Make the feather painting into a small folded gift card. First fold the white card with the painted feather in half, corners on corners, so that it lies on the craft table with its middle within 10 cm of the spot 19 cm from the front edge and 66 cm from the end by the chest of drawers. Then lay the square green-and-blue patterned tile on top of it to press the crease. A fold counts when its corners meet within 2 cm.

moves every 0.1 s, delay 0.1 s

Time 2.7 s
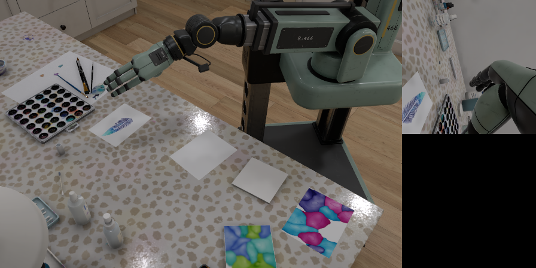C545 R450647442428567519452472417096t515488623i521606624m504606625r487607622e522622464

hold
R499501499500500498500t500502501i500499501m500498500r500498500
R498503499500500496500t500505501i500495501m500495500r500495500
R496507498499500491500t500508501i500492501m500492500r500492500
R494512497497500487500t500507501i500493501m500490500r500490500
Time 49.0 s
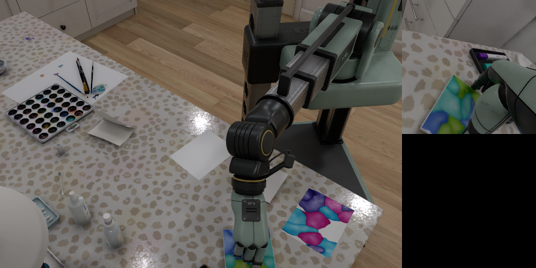C545 R520676340492600499501499400070t515488623i515601625m506544574r490540566e534627389

Rt500509503i500496501m500500499r500500499
Rt500511503i500495502m500500497r500500497
R500501499
Ri500493502m500500497r500500497
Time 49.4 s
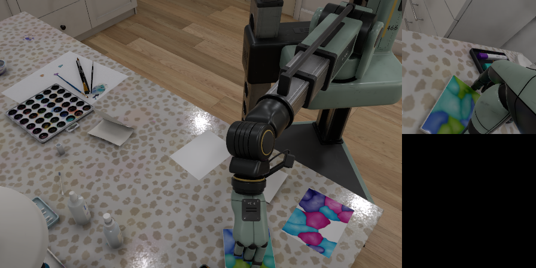C545 R520676341492600499501499400068t515489623i515601625m506544571r490540564e534627389

Rm500500497r500500497
R500501499
Ri500495502m500500497r500500497
hold
Rm500500497r500501498
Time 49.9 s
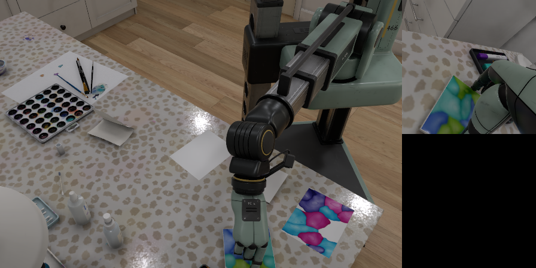C545 R520676340492600499502499400068t515489623i515600625m506544567r490540559e534627389

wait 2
R500502499m500501499r500501499
R500505499
R500506499
R500507499
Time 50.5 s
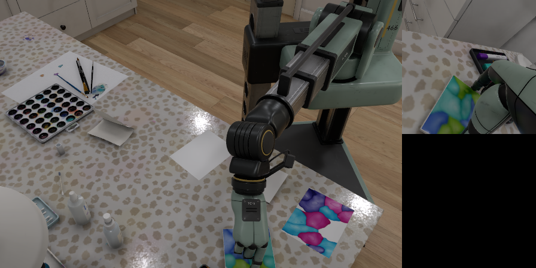C545 R520676340492600498501498400069t514488623i514600625m506545565r490542558e534627389

R500507500
R500508500
hold
hold
R499508499
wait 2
R500507500
R500505500
R500503500
R499502499
hold
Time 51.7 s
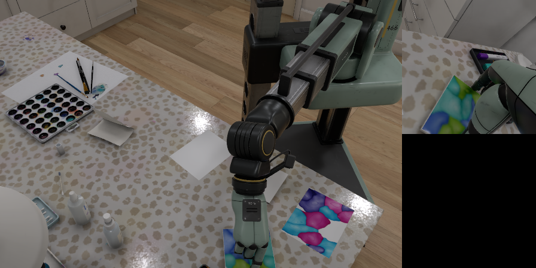C545 R520676340492600499501499400069t514489623i514600625m506545565r490542558e534627389

R500501499
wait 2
R500500499
hold
R500499500
R500498500
R500497500
hold
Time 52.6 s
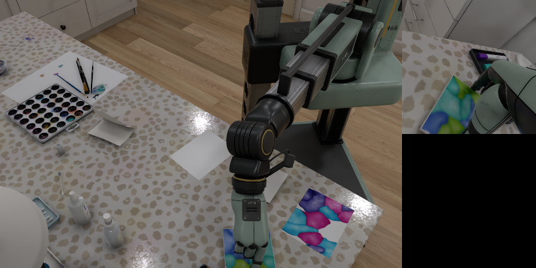C545 R520675340492600499502499400068t515490624i515600625m506545565r490542558e534626389

R500497499
hold
hold
R500500500t500507502i501494502
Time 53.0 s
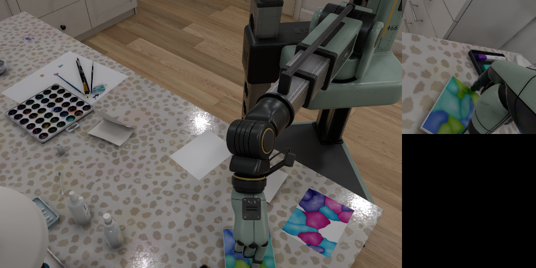C545 R520674340492600498502498400064t515493625i514598626m506545565r490542558e534626389

hold
Rt500506501
Rt499493498i502502500
Rt499492498
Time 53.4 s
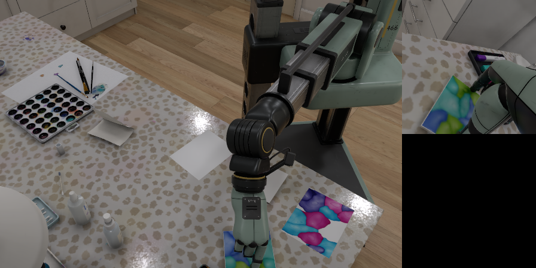C545 R520674340492600498501498400064t514492624i515598626m506545565r490542558e534626389

Rt499491498
Rt500496499
Rt501500500
Rt501500500
Rt500501500
Rt500501500
hold
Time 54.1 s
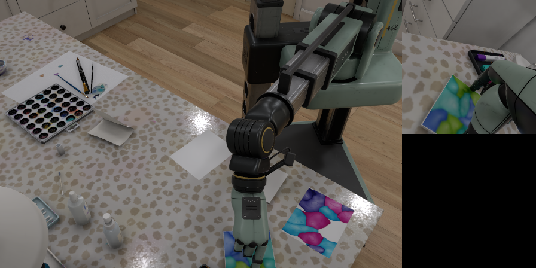C545 R520674340492600498501498400069t515488623i516599626m506545565r490542558e534626389

hold
R500499499501500499500t500501501
R500498499
R500497497
R501498495
R501499493t500499500
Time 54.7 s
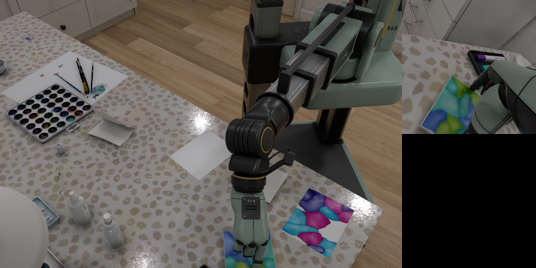C545 R520674340493600499501499400068t515489623i517599626m506545565r490542558e534625388

R501500493t500497499
Rt499496499
Rt499496499
hold
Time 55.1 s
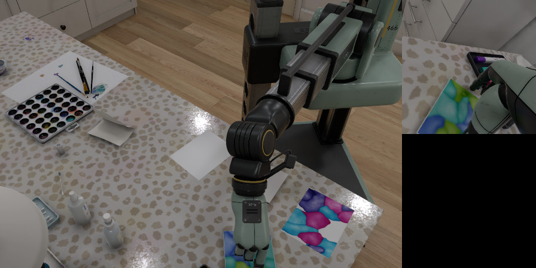C545 R520674338493600499501499400071t514486622i517599626m506545565r490542558e534625387

hold
Rt500499500i502502500
hold
hold
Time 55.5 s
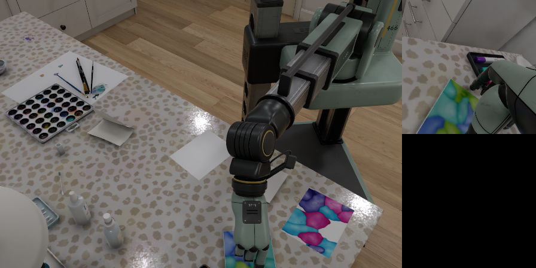C545 R520674338493600499501499400074t514484621i518600626m506545565r490542558e534625387

Rt500497499i502502500
Ri502502500
hold
Ri501502499
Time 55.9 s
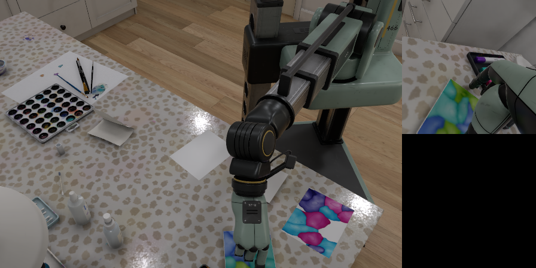C545 R520674338493600499501499400077t513481620i520601626m506545565r490542558e534625387

Ri501502500
Ri501502500
hold
Ri500502500
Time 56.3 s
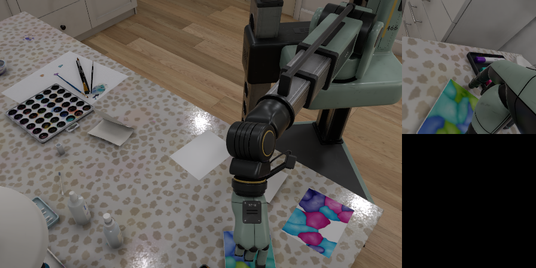C545 R520674338493600499501499400077t513481620i521601626m506545565r490542558e534625387

hold
Ri500502500
Ri500502499
Ri500502499
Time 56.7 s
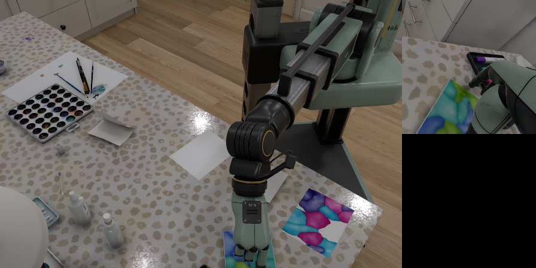C545 R520674338493600499501499400078t513481620i521603625m506545565r490542558e534625387

hold
Ri500502500
hold
hold
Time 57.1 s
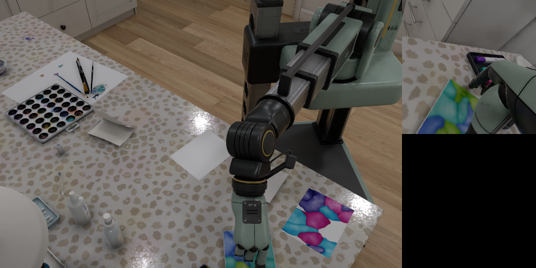C545 R520674338493600499501499400078t513481620i521602625m506545565r490542558e534625387

Ri500502499
hold
hold
Ri500499500
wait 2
R499500499499502500500i500498501
R497500499498506500500
R497502499497507500500i500499500
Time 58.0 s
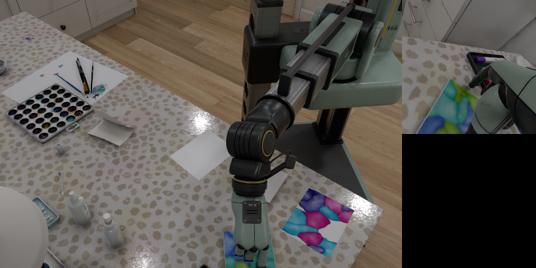C545 R520674338493600498500498400078t513481620i521602625m506545565r490542558e534625387

R498503499i500502499
R499505499i500502499
R500506499i500499500
R500506500
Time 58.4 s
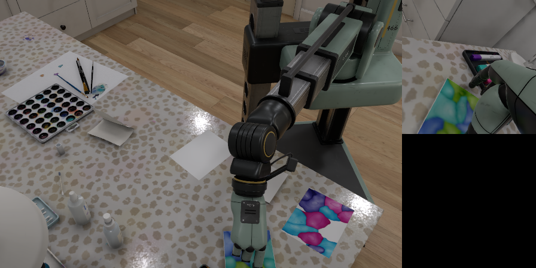C545 R519675338493600496495496400078t513481620i521603624m506545565r490542558e535627388

R501506500i500497501
R500505500
R500500500i500497501
Rt501501500i500498500
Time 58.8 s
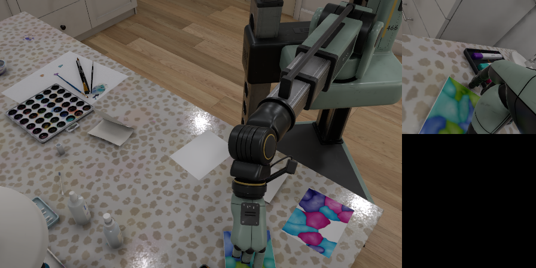C545 R520676338493600496495496400077t513481620i521600625m506545565r490542558e535628388

Rt501502501
R500500500
Rt501500500
hold
Rt501502501i500497501
Rt502508503i501496501
hold
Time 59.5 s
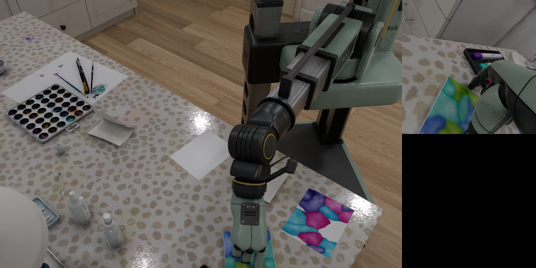C545 R519676338493600496495496400075t514482621i521599625m506545565r490542558e535628388

Rt501506502
Rt501502501i500499500
Rt500501501i499500500
Ri500501500
hold
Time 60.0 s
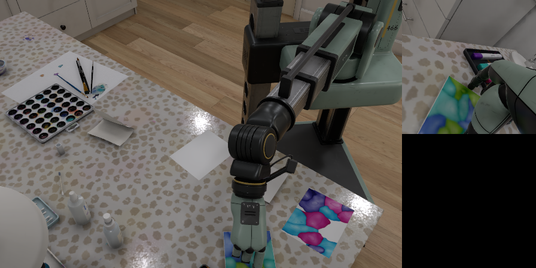C545 R520676338493600497495496400073t514484622i522599625m506545565r490542558e535627388

hold
hold
hold
hold
R500502499
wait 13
R500501499
R500500499
hold
hold
Ri500499500
hold
Ri500498501
Ri500498501
hold
hold
Ri500500499
Ri500498500
hold
hold
hold
hold
hold
hold
hold
hold
hold
R500500500
hold
hold
hold
hold
hold
hold
hold
hold
Rt500503501i499500500
Rt501507502i500493501
Rt501510503
Rt501509503i500493501
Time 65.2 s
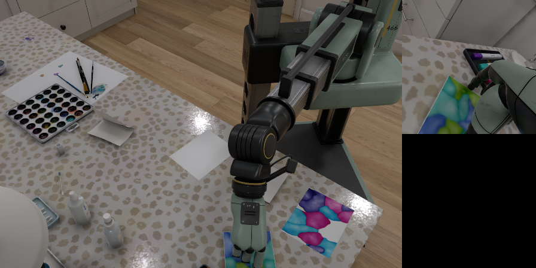C545 R519675338493600497495496400071t514485622i522596626m506545565r490542558e535627388

Rt500504502
Rt499503501
Rt500505501
Rt500505501
Rt499504501
Rt499503501
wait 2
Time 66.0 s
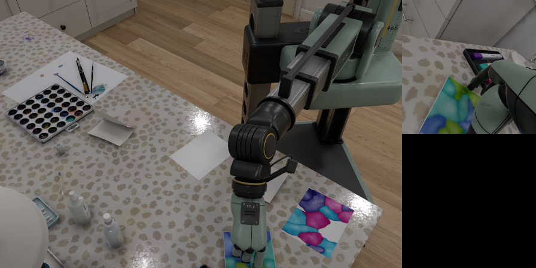C545 R520676338493600496495496400071t514485622i521596626m506545565r490542558e535627388

hold
R500501500
R500502500
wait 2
Rt500504502
R500500499t500503501
hold
Rt501507502
R500500500t501509503
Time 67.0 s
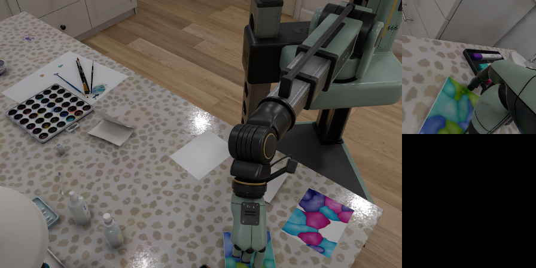C545 R520675338493600496495496400071t514484621i521595626m506545565r490542558e535627388

hold
hold
Rt501507503
R500499499i500494501
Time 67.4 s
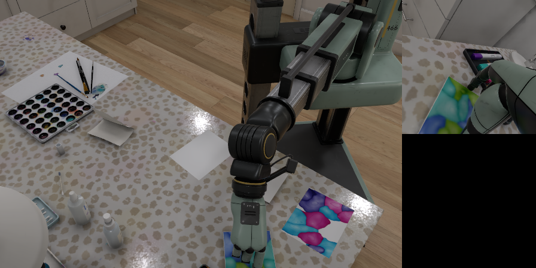C545 R519675338493600497495496400070t514485622i522596626m506545565r490542558e535627388

R500498499t500507502
R500497499
R500496500
R500496500
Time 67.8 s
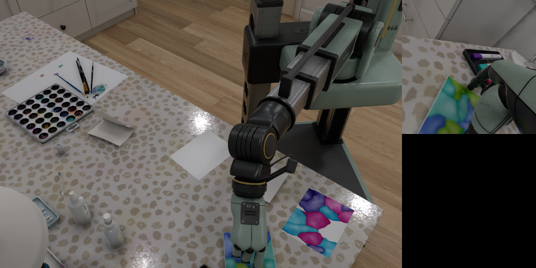C545 R519675338493600496495496400069t514486622i522596626m506545565r490542558e535627388

R500497500
hold
hold
R501498500
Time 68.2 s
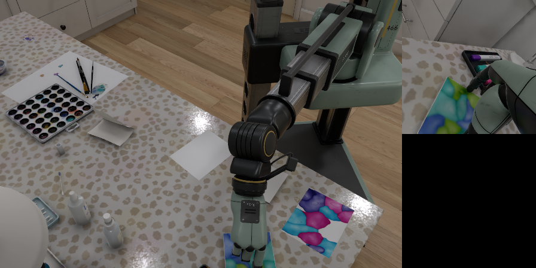C545 R519674338493600496495496400063t514490623i522592627m506545565r490542558e535626388

R501496500500498500500i500499500
R503495500501494499500
R504495501502490498500i500498500
R505496501502488498500
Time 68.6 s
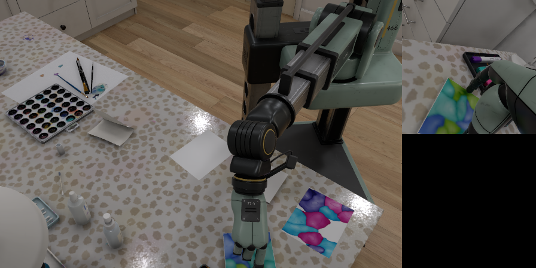C545 R520673338495600497502497400060t514492624i522590627m506545565r490542558e534625388

R504498502502489498500
hold
hold
hold
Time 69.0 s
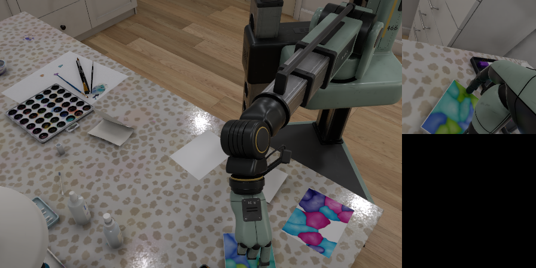C545 R521672339496600498510498400060t514492624i522589627m506545565r490542558e531624387

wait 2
Rt500499500i500504500m500498506
Rt500498500i501509500m499502530r500499502
Rt501497499i502511499m499523552r500499505
Rt501497499i502511497m500559551r500498506
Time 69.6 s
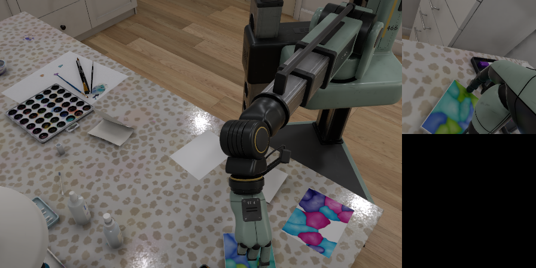C545 R521672339496600498510498400067t514490624i523598627m505546596r490541560e531624387

Ri501508498m501553530r500499506
hold
Rm501516500
Rr500500501
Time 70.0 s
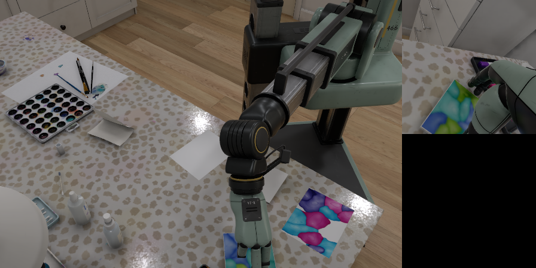C545 R521672339496600498510498400096t515488623i524605624m506598626r490540565e531624387

hold
hold
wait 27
Ri499510495
hold
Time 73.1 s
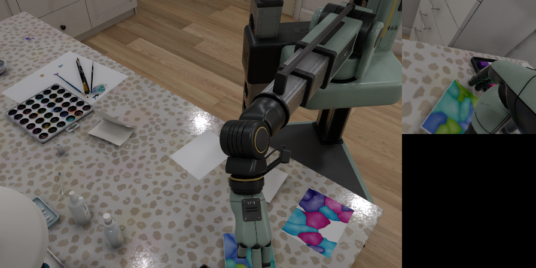C545 R521672339496600498510498400096t515488623i523611622m506606626r490540566e531624387

Ri499511495
hold
Ri500503498
Ri500501499
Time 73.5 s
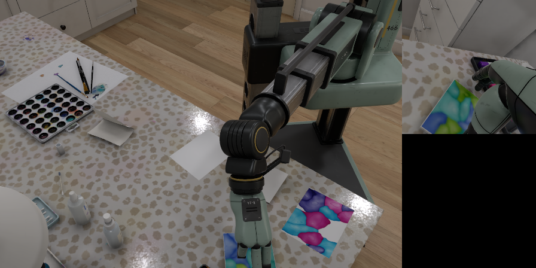C545 R521672339496600498510498400096t515488623i523618619m506606626r490540566e531624387

hold
Ri500504498
hold
Ri500503498
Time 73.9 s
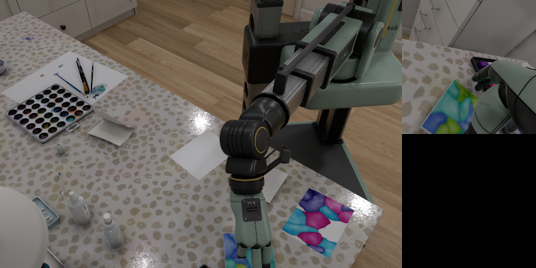C545 R521672339496600498510498400096t515488623i522619618m506606626r490540566e531624387

hold
hold
Ri500499501
R500502500
R500504500
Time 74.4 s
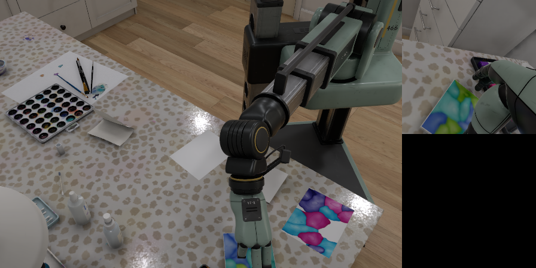C545 R521672339496600498510498400096t515488623i522619618m506606626r490540566e531624387

R500505499i500501499
R500505499
R500505499
R500505500i500502499
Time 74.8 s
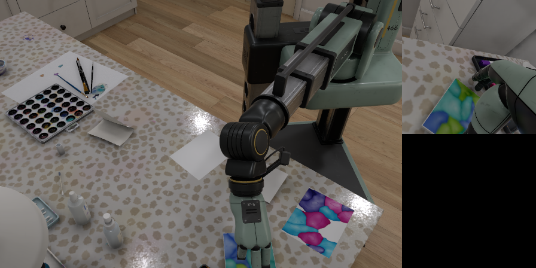C545 R521674338496600498510498400096t515488623i522617619m506606626r490540566e531626387

R500505500i500502499
R501505500
R501506500i500501499
R500500499i500501499
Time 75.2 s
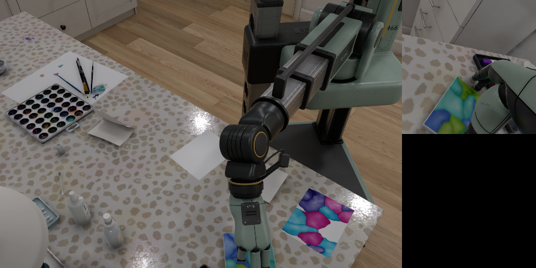C545 R521675339496600498510498400096t515488623i522618618m506606625r490540566e531627387

R500499499i500502499
R500499499i500499500
Ri500499501
Ri500501500
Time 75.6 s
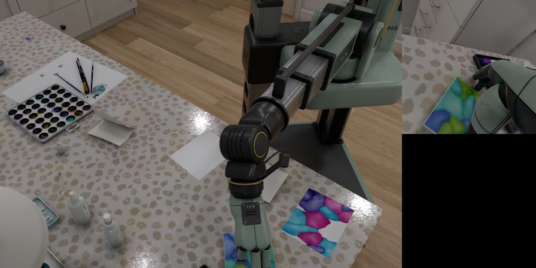C545 R521675338496600498510498400096t515488623i522619618m506607625r490540566e531627387

Ri501500500
Rt501504501i500501500m498502500
Rt502507502
Rt502507502i500502499m498496501
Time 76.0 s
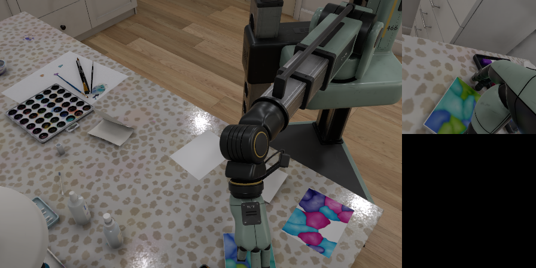C545 R521675339496600498510498400096t515490624i523619618m505608625r490540566e531627387

Rt503509502i500501499
Rt503509502
Ri500501499
Rt503508501i500502499
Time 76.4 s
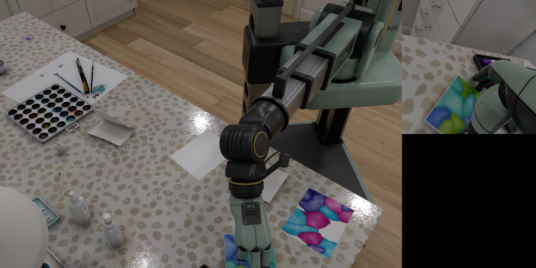C545 R521675339496600498510498400096t517495625i522617619m504606626r490540566e531626387

Rt502507501i500502499
hold
Ri500501499
Rt500506501i500501499
Ri500502499
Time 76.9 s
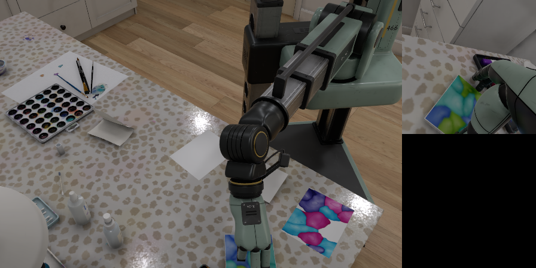C545 R521675339496600498510499400096t518496625i522618618m504606626r490540566e531626387

Ri500499500
Ri500499500
Ri500501500
R500501500
R500503500500500499500
R500504499500500498500
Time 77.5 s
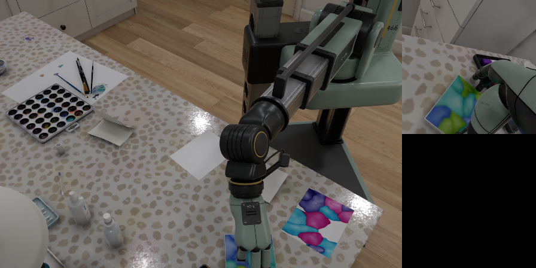C545 R521675339496600498510499400096t518496625i523620617m504607626r490540566e531626387

R500504499500500497500
R500505499500500496500t500504501
R500505499500500496500
R499505500501500496500t501504501
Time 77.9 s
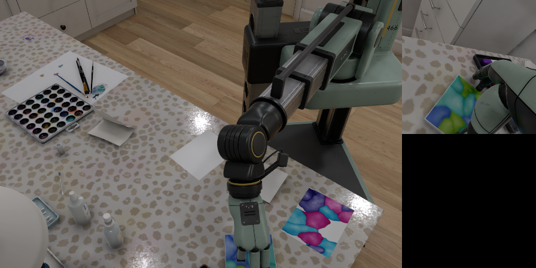C545 R521675338500600498510498400096t518495625i523620617m503606626r490540566e529627387

R499505500501500497500t501505501m501498501
R500505500501499497500
Rt500503500m500497501
hold
